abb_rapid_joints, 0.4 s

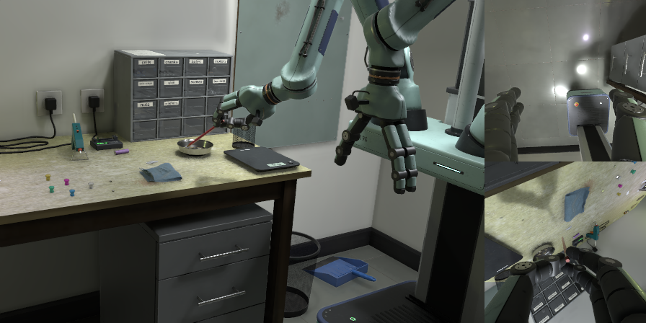R joints -34 47 -27 118 -101 67 89, 597 -333 172, 32 -78 -54, 79 -9 60, 0, tips 0 -8 176, 15 10 177, -15 3 175. L joints -20 30 -21 102 -28 59 83, 580 235 199, 0 0 -100, 0 -100 0, 152, tips 0 92 177, 15 -91 178, -15 -91 178. Torso joints 482. Camera 1405 999 532, -53 -80 -29, -84 54 6
T_ROB_R: MoveAbsJ [-33.7,46.5,-27.2,117.6,-101.4,66.5,89.1], vmax, fine, tool0;
T_ROB_R: g_MoveTo 0.0;
T_ROB_R: Set_thumb [0.0,-8.2,176.0];
T_ROB_R: Set_index [15.2,10.3,177.2];
T_ROB_R: Set_middle [-15.2,2.6,175.1];
T_ROB_L: MoveAbsJ [-20.0,30.3,-21.2,101.7,-28.3,59.4,83.4], vmax, fine, tool0;
T_ROB_L: g_MoveTo 152.3;
T_ROB_L: Set_thumb [0.0,92.0,176.6];
T_ROB_L: Set_index [15.2,-90.6,178.0];
T_ROB_L: Set_middle [-15.2,-90.6,178.0];
Set_torso [482.2];

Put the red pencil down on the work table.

T_ROB_R: MoveAbsJ [-35.8,60.3,-27.4,108.1,-93.4,77.5,73.6], vmax, fine, tool0;
T_ROB_R: Set_thumb [0.0,5.7,169.4];
T_ROB_R: Set_index [15.2,-10.2,166.7];
T_ROB_R: Set_middle [-15.2,-4.4,171.7];
T_ROB_L: MoveAbsJ [-20.0,30.3,-21.2,101.7,-28.3,59.5,83.3], vmax, fine, tool0;
